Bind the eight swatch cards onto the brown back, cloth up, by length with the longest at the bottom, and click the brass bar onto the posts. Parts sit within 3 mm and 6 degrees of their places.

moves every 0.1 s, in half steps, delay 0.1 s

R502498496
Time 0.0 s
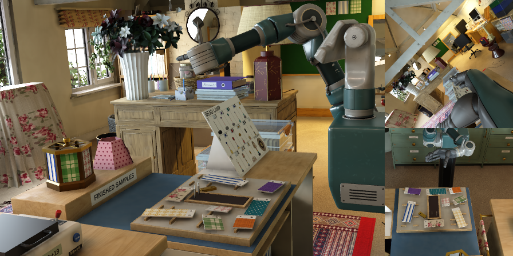C512 R503520628447513584585498553096t515488623i521606624m504606625r487607622l472604602e582500595

Rm500498500
Ri498500500m500481499r500489501l500498501
Ri496500500m500456485r500458494l502476507
R500500497i495500500m502445462r502437467l506446496
Rm502459456r503449447l507439468
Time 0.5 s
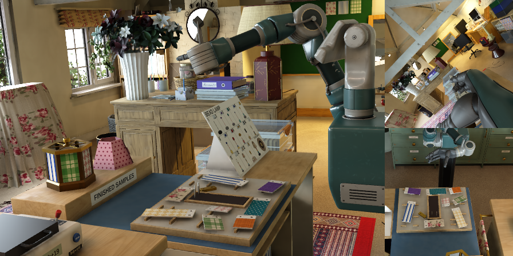C512 R503520628447513584585498553086t515488623i518605624m504573618r487577620l473589608e582500595

Ri498500500m502482469r502476456l505461455
Rr501496479l501489465
Rm500499493l500501483
Ri500499500r500501495
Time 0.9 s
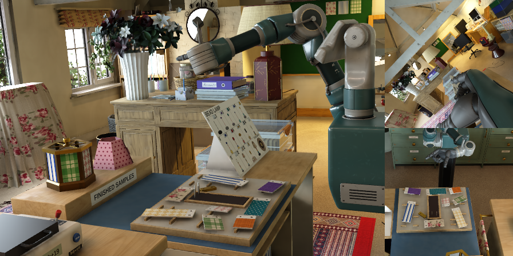C512 R503520628447513584585499553072t515488623i516605624m506544579r490539570l478539564e581500595

R504506502499498498500t500506501i500494501r500501496l501500497e500504516
R508520507493498495500t500511501i500489501e501508537
R514540517485496491500t500512501i500485501e505510552
R518558526480494488500t500513500i500486500
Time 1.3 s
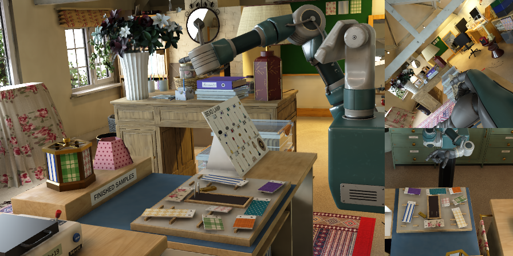C512 R504524630447517583584498554059t515496624i516596625m506543575r490540566l479539560e582501599

R523574533475490484500t500513500i500487500e521514568
R527588540471488480500t500513500i500489500e523522581
R528598544467488478500t500506500i500494500e522534592
R529600546467488475500t500504500i500496500e522538589
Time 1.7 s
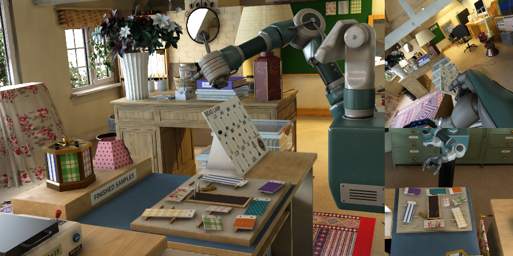C512 R508542638444539573579498561035t515511624i516580625m506543575r490540566l479539560e586504613

R527600547467488475500t500503500e525538580
R529600546469488474500
R529602546469488474500t500503500i500496500m500500499
R527600547469488471500t501514498i501485498m500500497r500500497l500500498
